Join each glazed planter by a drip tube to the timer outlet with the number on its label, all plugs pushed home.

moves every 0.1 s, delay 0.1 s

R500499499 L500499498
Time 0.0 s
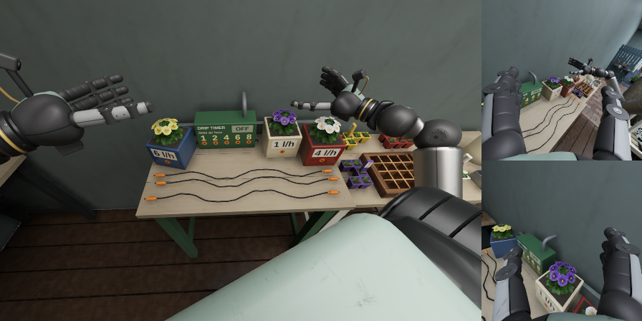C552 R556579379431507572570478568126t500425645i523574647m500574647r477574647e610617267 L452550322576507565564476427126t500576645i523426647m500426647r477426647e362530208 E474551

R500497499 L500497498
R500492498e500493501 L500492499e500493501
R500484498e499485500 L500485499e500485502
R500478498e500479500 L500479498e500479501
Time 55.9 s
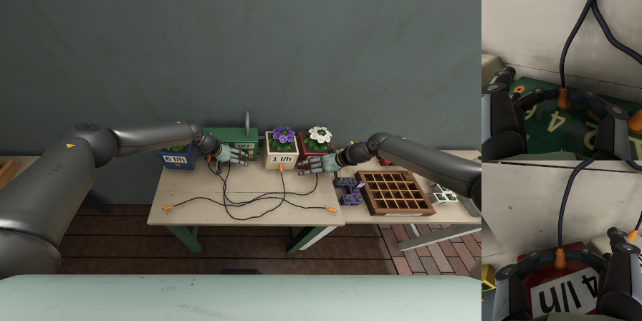C555 R586684365464590525407467487012t500482628i523578646m500512630r477578645e625580282 L489684378537590525407534515012t500518628i523421644m500488630r477422644e418579313 E500554

Rt500492501i500519489m500513500r500517490 Lt500510501i500486492m500489500r500485492
R499499499t500496501i500518488m500508501r500517489 Lt500505501i500487491m500493501r500487492
Rt500499501m500503501r500512491 Lt500501500i500488491r500488491
Ri500505496m500499501r500509493 Lt500498500i500491493r500491493
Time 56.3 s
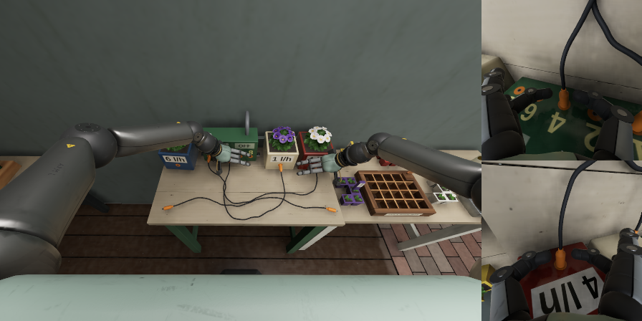C555 R586684365464590525407467487030t500475628i523596635m500523630r477594636e625580282 L489684378537590525407534515030t500526629i523407636m500478630r477406636e418579313 E500554

R500494497i500508493m500499500r500506495 L496494497i500495496
R504485493r500504497 L492485493i500497498r500497497
R506482487499506499500i500504496 L485482486499494501500i500497498e480487497
R505487481498514498500i500503497 L477486478498485502500r500499499e474490493
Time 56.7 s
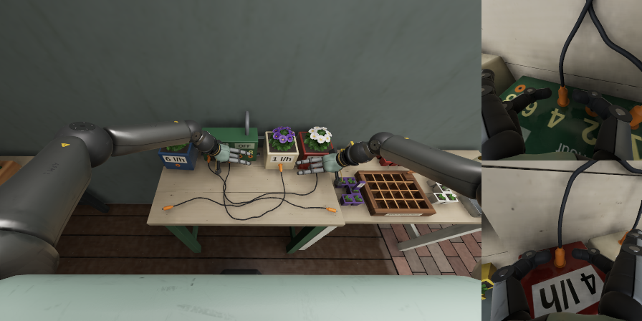C555 R588680363465590525406467488028t500476629i523600631m500522630r477602629e629577278 L487681376536590525407534514029t500524629i523399630m500478631r477399630e412576311 E500554

R503493477498520498500i500503497 L472493472498479503500e474498490
R503498476498523497500 L470498471497475503500e475501488
R502501475497524497500e508497488 L469501472496474503500e481503489
R501502476497525497500 L469502473496474504500e485502491
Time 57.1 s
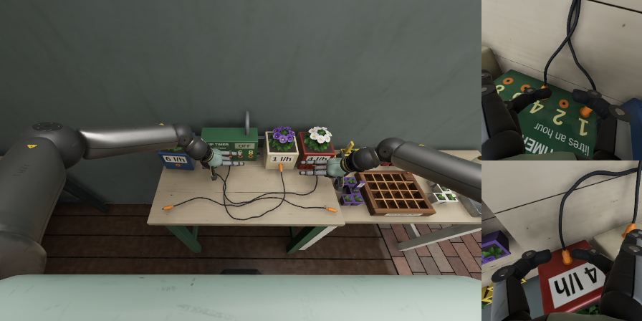C555 R590679354477592531406471518028t500476629i523600632m500522630r477603629e634575271 L475678365523592531406530481028t500524629i523397629m500478631r477398629e401575307 E500554

R501502477497525496500 L469502472497474504500
R501503476496524497500 L470502473497475504500
R501502475497524497500 L469503472496474504500
R501502476497524496500 L469503472496473503500
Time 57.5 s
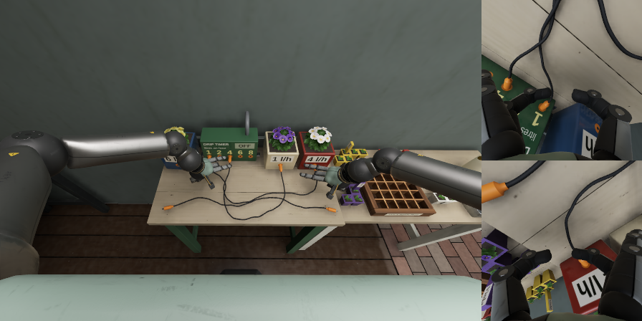C555 R591680344494595531418477553028t500476629i523600632m500522630r477603629e636576267 L461680353505595532419522446028t500524629i523397629m500478631r477398629e395577303 E500554

R501502477497524496500 L469502474497474503500
R501502478497525497500i500504496 L470503474496474504500e499503498
R501502479496525497500 L471503475496474504500e501502500
R501503479496525496500 L471503475496473504500
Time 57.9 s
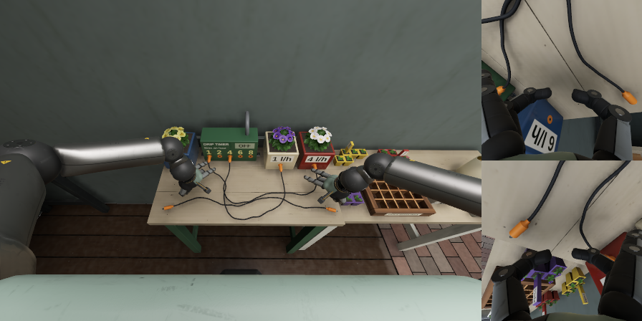C555 R593681334510596526442484580028t500476629i523600632m500522630r477603629e634579269 L448681342489596525446515417028t500524629i523397629m500478631r477398629e393579301 E500554

R501502481497524496500 L472504476496473504500e501502500
R501502482497524497500 L474503477497474504500e504494505
R501502483496524497500 L475503478497475504500e504488508
R501502484496524496500e485504522 L474503478496476504500e503487508
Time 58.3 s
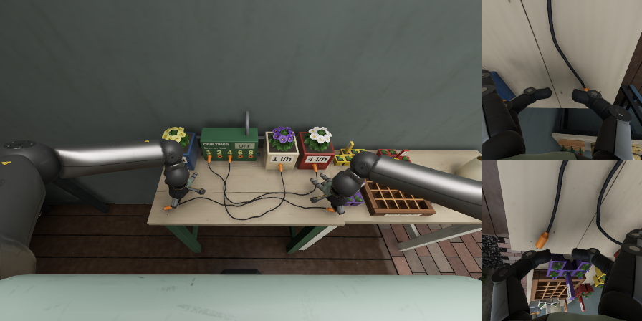C555 R594683326523596515474491596028t500476629i523600632m500522630r477603629e630583274 L436683332475596513481509402028t500524629i523397629m500478631r477398629e393577302 E500554

R500501487497520497500e487497522 L476502481497479503500e500490503
R500500489498516497500e490495518 L479502483498484502500e495495498
R500500492499510498500e493497512 L485501487499491501500
R500500495
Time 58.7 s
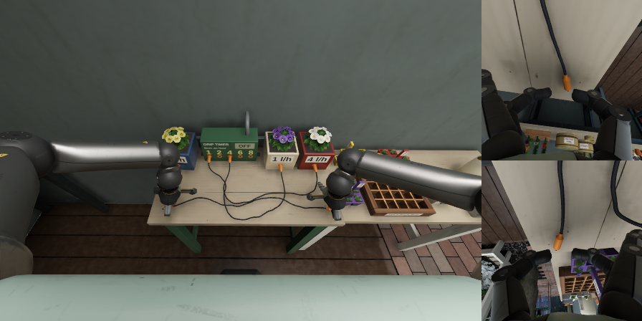C555 R594683321530595504501495600028t500476629i523600632m500522630r477603629e626581281 L426684324469595502509505401028t500524629i523397629m500478631r477398629e391574301 E500554

R500499498500501500500 L499499497
hold
hold
hold
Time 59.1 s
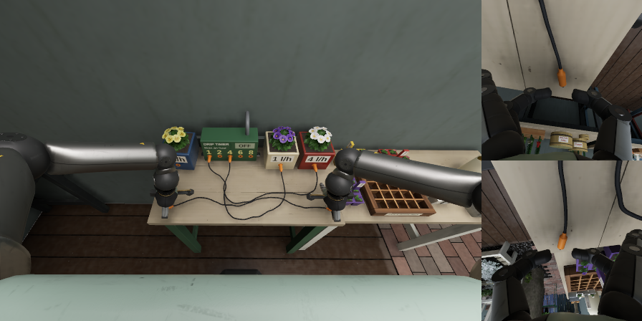C555 R594683320531595503503496600028t500476629i523600632m500522630r477603629e626581282 L425684323469595501510505401028t500524629i523397629m500478631r477398629e391574301 E500554

R500506501500499500500e497498505 L500504500500503500500
R501512502500498500500e495498507 L500508501500506500500
R502514503e495501506 L500511502500508500500
R502513503500498500500 L501513502500508500500
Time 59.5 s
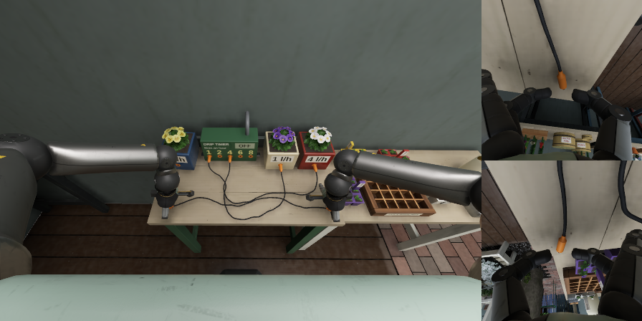C555 R595687321531595504501496600028t500476629i523600632m500522630r477603629e625581283 L425686324469595503504504400028t500524629i523397629m500478631r477398629e392576301 E500554

R501511501 L501512500500506500500
R500508499 L500511500500503500500
R500507499 L500510499
R500506499 L500508499
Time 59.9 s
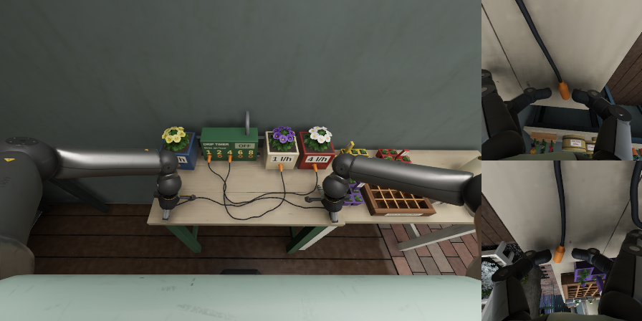C555 R595692322531595504500496600028t500476629i523600632m500522630r477603629e623583284 L425692324469595505497504400028t500524629i523397629m500478631r477398629e393578301 E500554

hold
R499502499i500505496
Rt500500501i500505495 Lt500500501
Ri500506494
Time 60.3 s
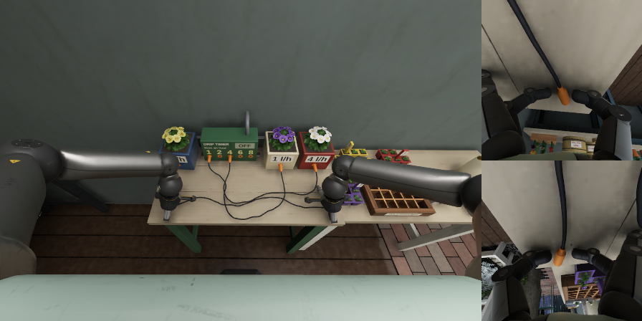C555 R595693322531595504499496600028t500477628i523602630m500522630r477603629e623583284 L425693325469595505497504400028t500524628i523397629m500478631r477398629e394579301 E500554

Rt500501501i500499500m500498500 Lt500499501m500502500
Rt500504501i500498502m500495500 Lt500496501m500505500
R499501500
Rm500495500 Lt500496501m500505500
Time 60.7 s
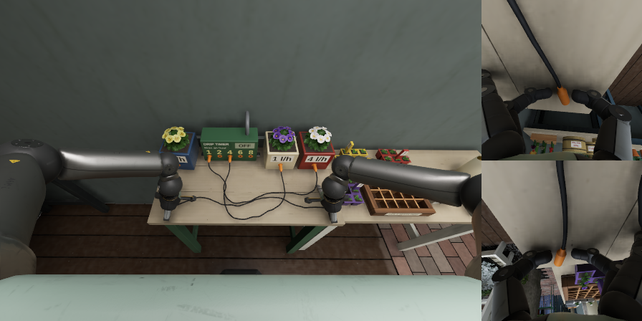C555 R595693322531595504499496600023t500478628i523603628m500519630r477603629e623583284 L425693325469595505497504400024t500522628i523397629m500480631r477398629e394579301 E500554

Rt500503501m500495500 Lt500497501m500505500
Rm500495500 Lm500505500
Rt500503501m500495500 Lt500497501m500505500
R500500500t500503501m500495500 L500500500t500497501m500505500
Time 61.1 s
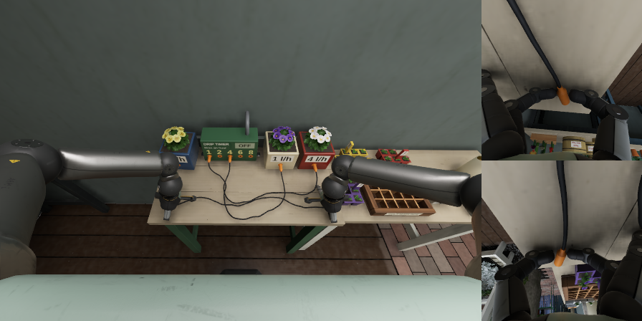C555 R595693322531595504499496600015t500481628i523603629m500514630r477603629e623583284 L425693325469595504497504400016t500519628i523397629m500486631r477398629e394579302 E500554

Rt500503501m500495500 Lt500496501m500505500
Rt500503499i500499501m500494497 Lt500497498i500501501m500507496
R500501500t500511493i500495504m500481486r500497502 Lt500488492i500504504m500520485r500505504
Rt500519487i500494505m500471474r500494505 Lt500481486i500506505m500530473r500506505
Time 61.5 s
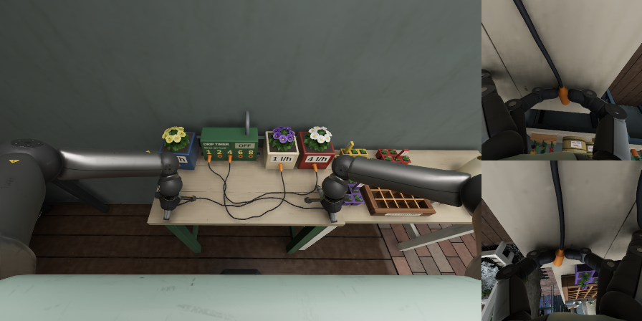C555 R595693322531595504499496600011t500482628i523602629m500511631r477602629e623583284 L426693325469595505497504400011t500517629i523398629m500489631r477398629e394579301 E500554

Rt500521485i500494505m500469472r500494505 Lt500480486i500507506m500530474r500506505
Rt500522485i500494505m500469474r500494505 L499501498t500482488i500509507m500526481r500506505
Rt500522485i500494505r500494505 Lt500481488i500510508m500528480r500506505
Ri500494505r500493505 L499501497t500479486m500530476r500507505
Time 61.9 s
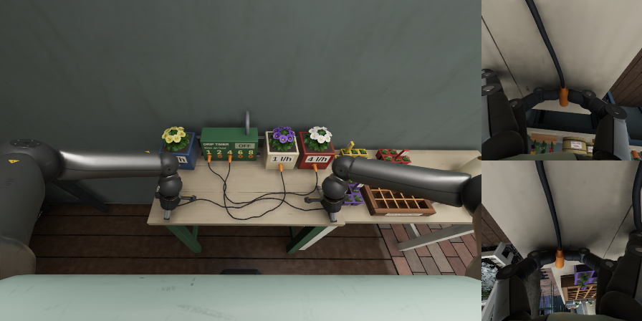C555 R595693322530595505500495600007t500484627i523600632m500509629r477595635e624583283 L426693325470595506497505400008t500516628i523401632m500490629r477405635e393579301 E500554

R500501498i500494505r500493505 Lt500478484i500510507m500532473r500507504
Lr500507504
Li500508506r500507504
Ri500492506m500468473 Li500506505r500507504
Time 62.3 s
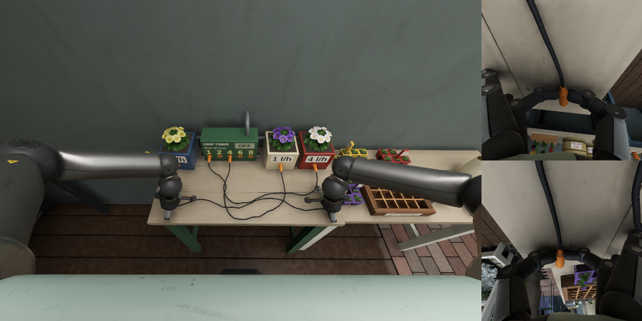C555 R595693322530595505500495600007t500484628i523599632m500509629r477589640e624583283 L426693325470595506497506400007t500516628i523402633m500491629r477413641e393579301 E500554

hold
L499501498
R501502498 Li500509507r500503501
hold
hold
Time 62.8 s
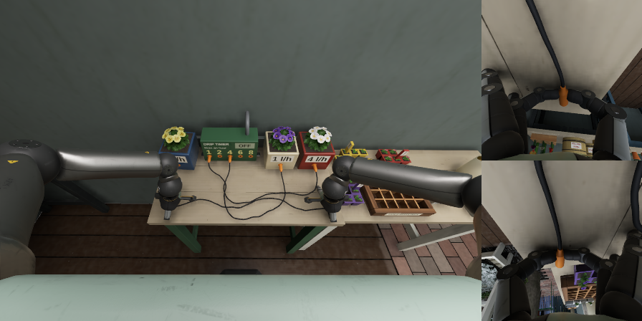C555 R595693323530595505500495600007t500484628i523598633m500509629r477588641e624583283 L426693325470595506497506400007t500516628i523402633m500490629r477421645e393579301 E500554

R499491498 L499492498498502501500i500509507r500502501
R495480500499497500500 L499483499498504500500
R481476506501489501500t500521485i500493505m500470475 L500480503500511499500
R467476511502481502500t500518488i500493504m500473481r500498501 L500481506501518498500t500481486i500503502m500529478r500502501
R457478514503476503500t500516491i500493504m500475483r500496502 L499485507502522497500t500484489i500504503m500525483r500505502
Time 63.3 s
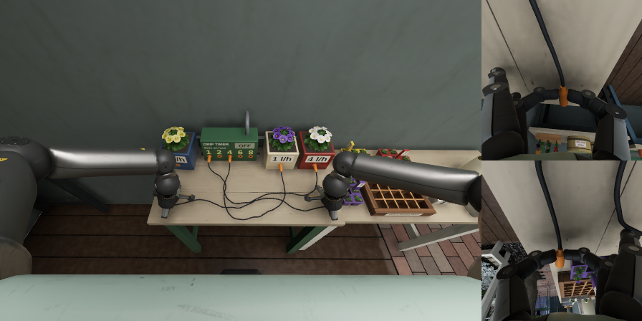C555 R589685324528595509488494599007t500484628i523591639m500509629r477588641e624580284 L426686325472595510485506401007t500516628i523411640m500490629r477423645e388574299 E500554

R454480516503475504500t500513494i500493504m500480488 L499488508502524496500t500487492m500520488r500505502
R453481517504474504500t500512494i500493504m500481489r500497502e490494514 L500489508502524495500t500486491i500502501m500521486r500502501e480485486
R454482516504474504500t500515492i500494503m500478485r500498501 L500489509503524495500t500484489i500499499m500524482r500499499e479485483
R453484517504474504500t500517489m500475481r500499500 L500490509503525496500t500482487i500497498m500527479r500497499e480488482
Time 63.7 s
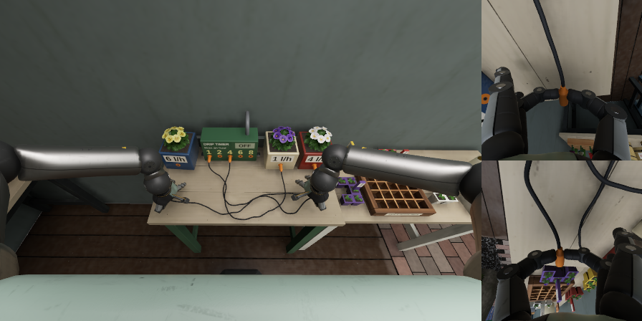C555 R570677332517596523452487587008t500484629i523582644m500510631r477584643e620578290 L426681330483596521452511413008t500516628i523416643m500490630r477426647e380568292 E500554

R454487517504474504500t500519488m500472478r500502499 L500492508502525496500t500480485i500495497m500530475e483490483
R452490517504474504500t500521486i500499500m500469474r500500499 L500492509502525496500t500478483m500532472r500497499
R451492518504474504500t500523483i500499500m500467470r500499500 L500493510503525496500
R452496519503476504500i500499500m500466469r500500499 L500495509503524496500
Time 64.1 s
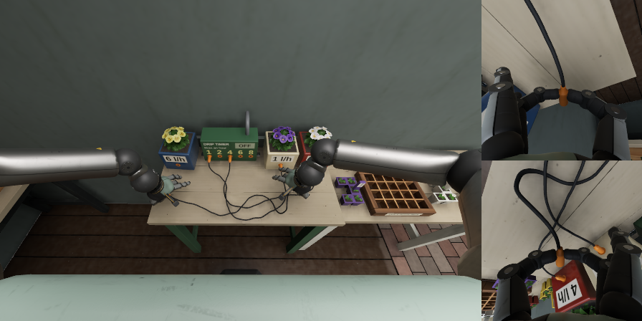C555 R549672340500595531424480561007t500485629i523578645m500510630r477583643e615578296 L427678334498596528425517437007t500516628i523413641m500491630r477423646e372564285 E500554

R452500519503477504500r500497501 L500496510503524495500
R453503518504478504500r500496502e479504514 L500497511503524495500
R452506518504478504500e474504516 L500498512503525496500t500481486m500529477r500501500
R453508519503479503500 L501500512502525496500t500484489i500502501m500525483r500503501
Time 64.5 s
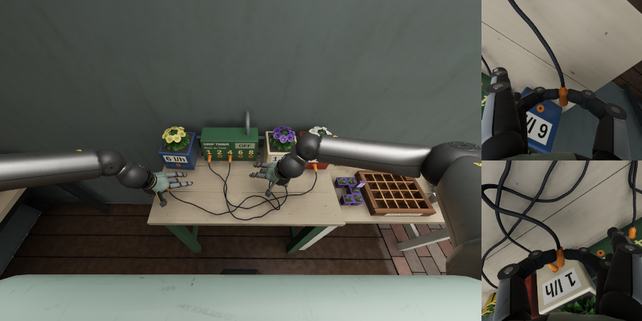C555 R527673349484593533409473530007t500485629i523578645m500510630r477580644e605580302 L427677339516594529409525468007t500516628i523412641m500491630r477423646e369562280 E500554

R453511518503479503500 L501502513502524496500t500487491m500521487
R454511519503480504500 L501504515503524496500t500489493i500501500m500517490e507499511
R459512520503482503500 L502506517503523496500i500501501r500499500
R471513522503487502500 L502508521502518497500t500489493i500502501m500516490
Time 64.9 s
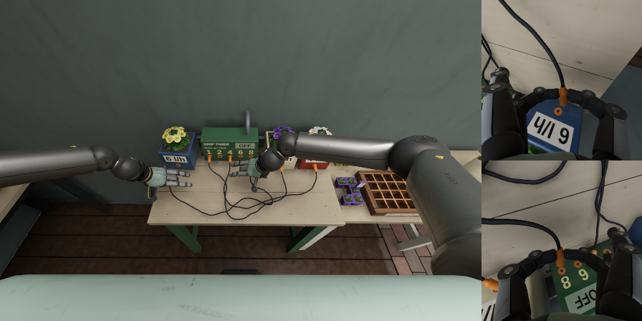C555 R506677358470591529405468501007t500485629i523578645m500510630r477578645e591583308 L428678346531592524405531504008t500516628i523414642m500490630r477425646e371562283 E500554

R484515523502492502500 L502512522501511498500r500498499
R495514521 L502512520501505499500i500500499
R500512517 L502510515i500501500
R502506509t500522484m500467471r500499500 L501505508i500502501
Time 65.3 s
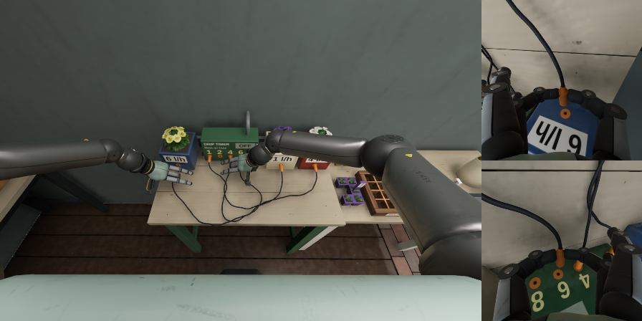C555 R500684367465590527406466490007t500485629i523578645m500510630r477578645e582586309 L429684355538590520408534518008t500516628i523416642m500490630r477423646e378566290 E500554

R501501501t500519487i500497501m500471477r500497501 Li500505502
Rt500516490i500493503m500475482r500494502
Rt500513492i500494502m500479486r500494502 L501499498
Rt500512493i500499501m500481488r500498501 Li500502501
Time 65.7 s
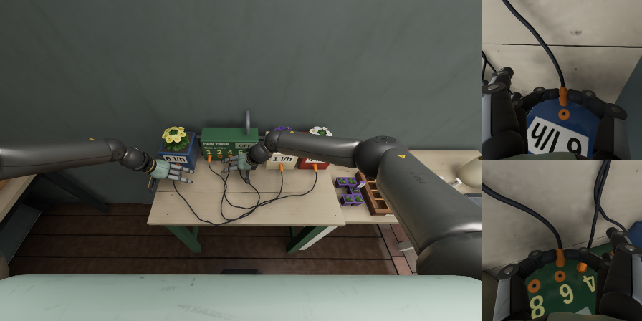C555 R500685369465589528406466490007t500485629i523574647m500510630r477574646e581587310 L429684356537590521408534518008t500516628i523420644m500490630r477423645e378566290 E500554

Ri500503499r500502499
R503499500 L502499499
R503499499i500503499r500503499
L502499498
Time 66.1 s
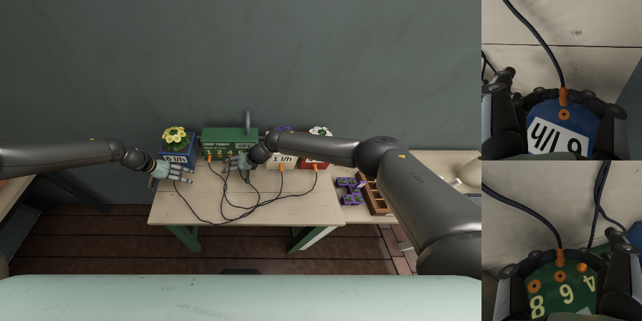C555 R500685369465590527406466490008t500484629i523575646m500510631r477575646e581587310 L429685356537590520408534518008t500516628i523422645m500490630r477423645e378566290 E500554

hold
hold
hold
R501498505 L501498507
R501496511e489495505 L501498515501500500500
